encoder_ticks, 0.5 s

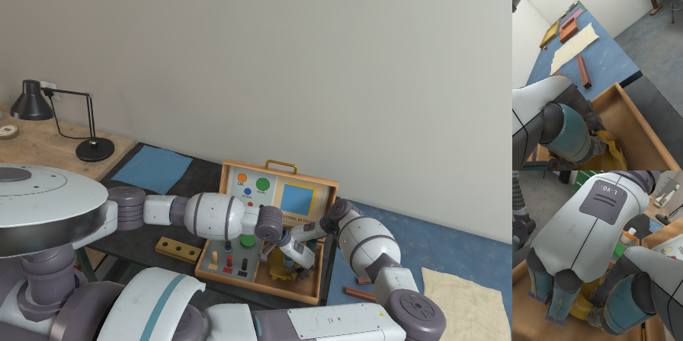R joints 82 67 -85 87 121 -68 -83, 600 -407 42, -9 0 -100, -3 100 0, 0, tips 22 47 153, 31 66 155, 6 66 153. L joints 77 -4 -85 82 59 -55 -6, 533 -412 41, 9 -1 -100, -2 100 -1, 0, tips 21 -49 153, 30 -69 154, 6 -66 154. Torso joints 526. Base. Camera -163 -361 1096, 73 13 -67, 25 -97 8
2982,2810,1079,3037,3424,1271,1105,0,22,47,153,31,66,155,6,66,153,2928,2002,1081,2980,2720,1428,1981,0,21,-49,153,30,-69,154,6,-66,154,526,0,0,2048

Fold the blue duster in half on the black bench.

2976,2816,1086,3015,3431,1256,1079,19,21,38,153,30,77,155,6,78,155,2939,1974,1065,2944,2730,1445,1984,19,21,-38,153,30,-77,155,5,-78,155,526,0,0,2048
